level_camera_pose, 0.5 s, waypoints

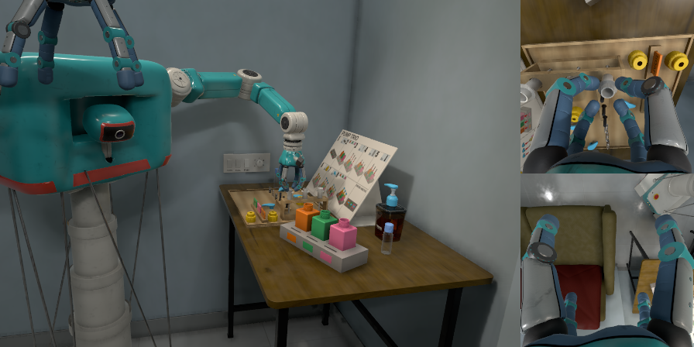R -193 6 410, 0 100 0, 54 0 84, 126, tips 0 -73 123, 72 0 123, 0 72 123, -72 0 123. L 112 352 1172, 0 100 0, -56 0 -83, 31, tips 0 22 123, 21 0 123, 0 -23 123, -21 0 123. Base. Camera 1222, 1 26 97, 100 -3 0
R452502352500600500554500584126t500500500i500500500m500500500r500500500 L528588543500600500444500417031t500500500i500500500m500500500r500500500 B500500500

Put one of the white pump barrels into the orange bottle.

L528590543500600500444500417017t500492500i491500500m500507500r509500500
